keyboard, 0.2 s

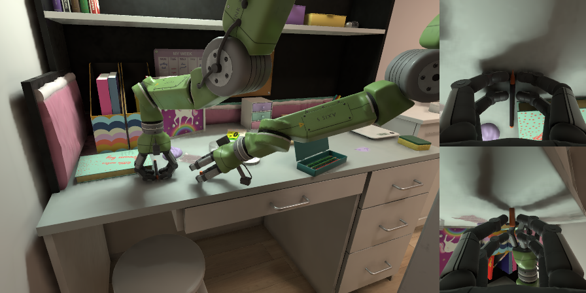R -54 331 636, -74 56 38, -46 0 -89, 14, tips 18 -15 147, 18 15 147, -18 15 147, -18 -15 147. L -185 371 656, 0 100 0, -96 0 -29, 11, tips 18 13 130, 18 -14 130, -18 -14 130, -18 14 130. Camera 1108, 1 37 93, 100 -2 0

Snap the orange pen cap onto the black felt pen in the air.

R> x9 thumb 0 3 0 index 0 -3 0 middle 0 -3 0 ring 0 3 0 L> x7 thumb 0 -1 0 index 0 2 0 middle 0 2 0 ring 0 -3 0
